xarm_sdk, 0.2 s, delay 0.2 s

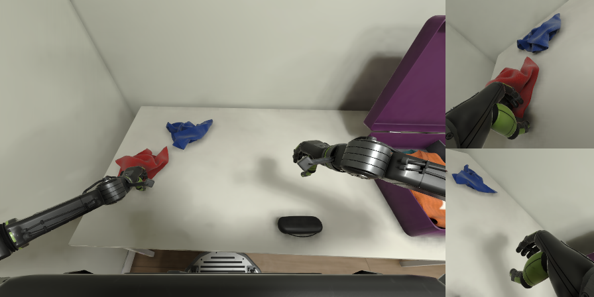R 386 -253 212, 1 -2 -100, 99 11 1, 36, tips 15 21 124, 21 73 126, 4 72 125, -13 73 122, -27 75 109. L 425 340 17, 8 1 -100, -98 -19 -8, 36, tips 15 -21 124, 21 -72 125, 4 -72 125, -13 -73 122, -28 -75 110. Base. Head 0 52. Camera 97 0 676, 62 0 -79, 0 -100 0
right.set_servo_cartesian([386.4, -252.9, 211.5, 179.4, 1.3, 96.1])
right.set_gripper_position(322)
right.move_thumb(15.0, 21.1, 124.1)
right.move_index(20.8, 72.5, 125.5)
right.move_middle(4.1, 72.5, 125.1)
right.move_ring(-12.6, 73.1, 121.9)
right.move_little(-27.4, 75.3, 109.2)
left.set_servo_cartesian([425.0, 340.3, 17.0, -175.3, -0.2, -79.1])
left.set_gripper_position(322)
left.move_thumb(14.7, -20.9, 124.5)
left.move_index(21.0, -72.4, 125.1)
left.move_middle(4.0, -72.2, 125.3)
left.move_ring(-12.9, -73.0, 121.6)
left.move_little(-27.6, -74.8, 109.5)
base.move(0.0, 0.0, 0.0)
head.move(0.1, 51.9)

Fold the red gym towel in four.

right.set_servo_cartesian([385.9, -253.3, 211.8, 179.4, 1.3, 96.1])
right.set_gripper_position(325)
right.move_thumb(15.0, 21.0, 124.2)
left.set_servo_cartesian([423.8, 340.2, 12.3, -175.4, -0.2, -79.0])
left.set_gripper_position(301)
left.move_thumb(15.3, -23.8, 124.4)
left.move_index(21.0, -70.3, 125.1)
left.move_middle(4.0, -69.7, 125.3)
left.move_ring(-12.9, -70.5, 121.6)
left.move_little(-27.6, -72.7, 109.5)
base.move(-0.1, 0.2, 0.0)
head.move(-0.1, 52.0)
